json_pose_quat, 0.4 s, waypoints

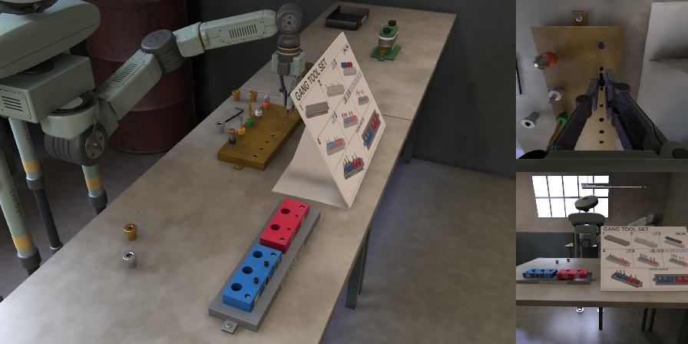R 581 496 84, 0 0 -100, 100 -1 0, 9. Base. Camera 1067 -794 767, -34 75 -56, 91 41 -1
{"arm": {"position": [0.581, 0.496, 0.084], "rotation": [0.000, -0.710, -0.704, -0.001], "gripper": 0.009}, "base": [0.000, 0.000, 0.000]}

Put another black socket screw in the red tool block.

{"arm": {"position": [0.577, 0.346, 0.110], "rotation": [0.000, -0.816, -0.578, -0.001], "gripper": 0.000}}
